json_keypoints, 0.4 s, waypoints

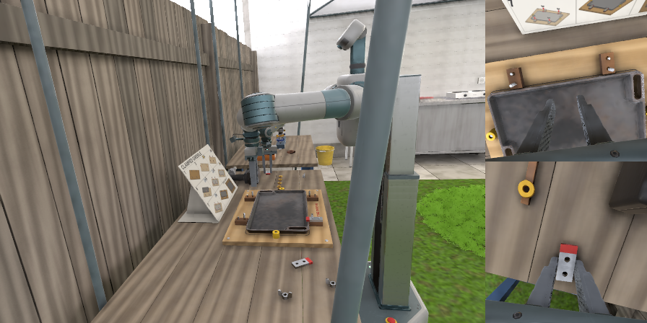R 515 -419 793, 0 0 -100, 99 13 0, 29. L 505 175 935, 0 0 -100, 0 -100 0, 38. Base. Camera 299 1376 1372, 20 -94 -27, -98 -18 -8
{"right": {"points": [514.8, -418.7, 912.8, 490.5, -421.8, 792.7, 539.3, -415.3, 792.8]}, "left": {"points": [504.7, 175.3, 1055.2, 504.9, 145.7, 935.3, 504.9, 204.0, 935.1]}, "base": [0.0, 0.0, 0.000]}

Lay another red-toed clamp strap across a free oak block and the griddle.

{"right": {"points": [515.2, -418.1, 934.0, 495.6, -420.8, 814.0, 534.5, -415.6, 813.9]}, "left": {"points": [504.9, 175.5, 1055.1, 505.1, 145.9, 935.2, 505.1, 204.1, 934.9]}}
